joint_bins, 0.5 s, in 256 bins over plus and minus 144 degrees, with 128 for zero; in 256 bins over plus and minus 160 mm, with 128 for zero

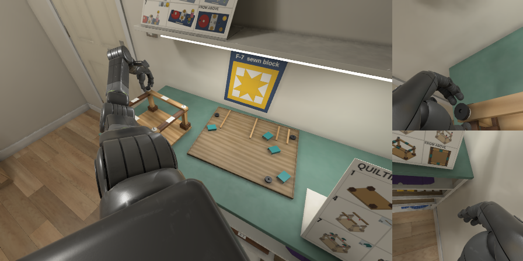R joints 119 101 -112 137 -105 83 -133, 277 -375 204, -25 4 -97, 95 -16 -26, 96, tips 15 -12 123, 21 106 124, 4 106 125, -13 107 122, -28 104 102. L joints -14 63 75 52 47 -77 -27, 153 865 169, 0 0 -100, -73 -69 -1, 37, tips 15 -21 125, 24 -73 125, 6 -73 125, -10 -41 65, -22 -40 58. Torso joints 364. Base. Head 62 46. Camera 28 73 618, 32 61 -72, 88 -47 0

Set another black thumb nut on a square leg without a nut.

128 128 128 128 128 128 128 255 128 128 128 128 128 128 128 128 128 128 128 128 128 128 128 129 124 130 142 127 126 134 101 128 128 128 128 128 128 128 128 128 128 129 128 128 128 129 128 128 128 128 128 128
